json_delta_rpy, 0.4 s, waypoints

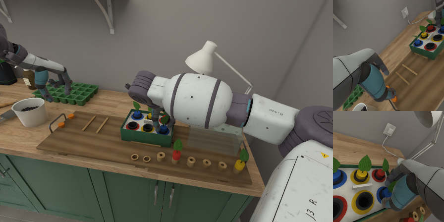R 718 -142 1037, 0 0 -100, 76 -64 0, 38, tips 21 28 154, 34 86 155, 9 87 155. L 675 278 1151, 0 0 -100, -94 35 0, 28, tips 22 -25 153, 22 -91 155, 9 -54 93. Base. Camera 172 -193 1488, 82 6 -56, 13 -99 8

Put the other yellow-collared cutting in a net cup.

{"right": {"position": {"x": 2.8, "y": -4.4, "z": 45.5}, "grip": 0.39, "thumb": {"thumb_x": 0.1, "thumb_y": -3.3, "thumb_z": 0.0}, "index": {"index_x": 0.0, "index_y": 5.0, "index_z": 0.0}, "middle": {"middle_x": 0.0, "middle_y": 4.6, "middle_z": 0.1}}, "left": {"position": {"x": 0.1, "y": 0.0, "z": -0.2}, "thumb": {"thumb_x": 0.1, "thumb_y": 0.2, "thumb_z": 0.0}, "index": {"index_x": 0.0, "index_y": 0.1, "index_z": 0.0}, "middle": {"middle_x": 0.0, "middle_y": -0.1, "middle_z": 0.2}}, "base": {"forward": 0.2, "left": 0.4, "turn_left": 0.0}}
